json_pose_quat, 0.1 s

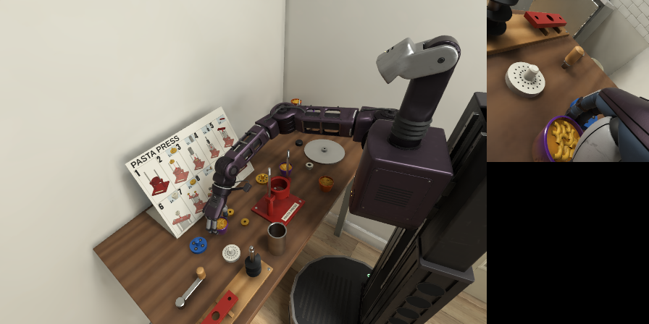R 494 156 32, 0 0 -100, 13 99 0, 45, tips 13 9 104, 20 67 105, 5 67 105, -9 33 49, -18 34 44. Base. Camera 163 557 739, 36 -67 -65, -91 -42 -8
{"arm": {"position": [0.494, 0.156, 0.032], "rotation": [0.000, 0.065, 0.998, 0.002], "gripper": 0.045, "thumb": [0.013, 0.009, 0.104], "index": [0.020, 0.067, 0.105], "middle": [0.005, 0.067, 0.105], "ring": [-0.009, 0.033, 0.049], "little": [-0.018, 0.034, 0.044]}, "base": [0.000, 0.000, 0.000]}

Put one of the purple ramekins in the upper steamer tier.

{"arm": {"position": [0.496, 0.156, 0.042], "rotation": [-0.001, 0.069, 0.998, 0.003], "gripper": 0.031, "thumb": [0.014, 0.028, 0.102], "index": [0.019, 0.058, 0.104], "middle": [0.005, 0.058, 0.103], "ring": [-0.008, 0.034, 0.048], "little": [-0.017, 0.034, 0.044]}}
